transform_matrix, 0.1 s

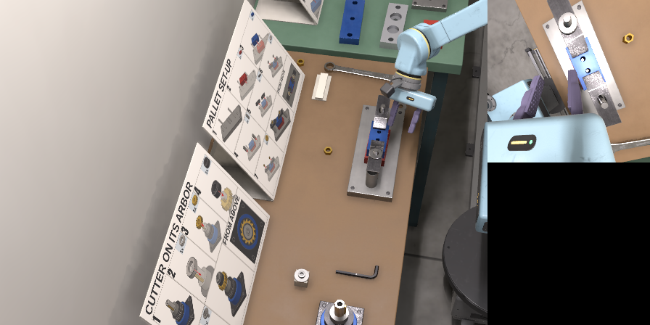R 429 136 125, 17 61 -78, 96 -27 0, 40. Base. Camera 419 1350 1617, 19 -56 -81, -97 -22 -7
matrix: 0.207 0.964 0.166 0.429 0.748 -0.265 0.608 0.136 0.630 -0.002 -0.776 0.125; gripper: 0.040
base: 0.000 0.000 0.000

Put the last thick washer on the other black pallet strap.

matrix: 0.202 0.964 0.172 0.415 0.723 -0.265 0.637 0.090 0.660 -0.004 -0.751 0.114
